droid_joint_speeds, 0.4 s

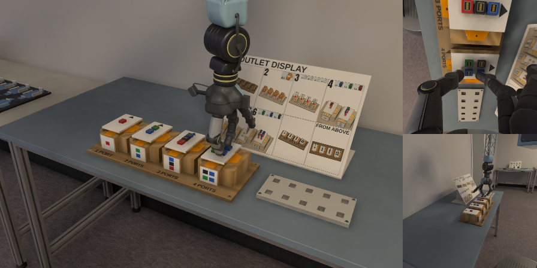R joints 31 68 3 109 -14 2 -29, 556 -259 109, 5 2 -100, 97 23 5, 24, tips 0 -25 176, 30 121 160, 0 23 178, -30 121 160. Torso joints 853. Camera -120 -791 577, 66 60 -46, 68 -74 1

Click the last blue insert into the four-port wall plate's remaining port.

[0.01, -0.03, 0.00, 0.04, -0.01, -0.01, 0.00, 0.82, 0.000, -0.007, 0.000, 0.000, 0.000, 0.000, 0.000, 0.005, 0.000, 0.000, 0.003, -0.002, 0.000]
